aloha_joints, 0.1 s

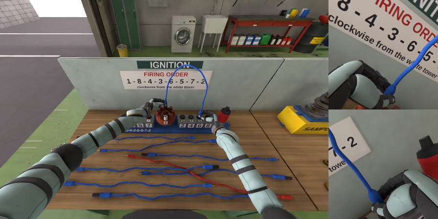R joints 19 22 -9 87 28 -18 86, 614 -213 96, 61 75 -23, 77 -63 0, 15, tips 14 25 104, 18 52 105, 7 53 106. L joints 54 27 -52 67 12 -9 131, 661 -2 142, 25 -94 -23, -96 -27 5, 11, tips 12 -25 104, 18 -48 107, 4 -49 106. Torso joints 261. Base. Head 0 38. Camera 136 0 610, 71 0 -70, 0 -100 0
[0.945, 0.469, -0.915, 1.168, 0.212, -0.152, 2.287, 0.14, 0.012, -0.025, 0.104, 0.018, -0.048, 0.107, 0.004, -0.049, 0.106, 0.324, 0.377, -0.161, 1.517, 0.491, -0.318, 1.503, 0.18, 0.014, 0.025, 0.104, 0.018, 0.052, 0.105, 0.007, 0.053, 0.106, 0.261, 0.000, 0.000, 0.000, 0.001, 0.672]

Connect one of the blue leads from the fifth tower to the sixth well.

[0.939, 0.489, -0.918, 1.190, 0.220, -0.153, 2.289, 0.17, 0.013, -0.023, 0.103, 0.018, -0.049, 0.106, 0.005, -0.051, 0.105, 0.309, 0.395, -0.162, 1.534, 0.502, -0.317, 1.506, 0.21, 0.015, 0.024, 0.104, 0.018, 0.054, 0.105, 0.008, 0.055, 0.106, 0.261, 0.000, 0.000, 0.000, 0.001, 0.672]
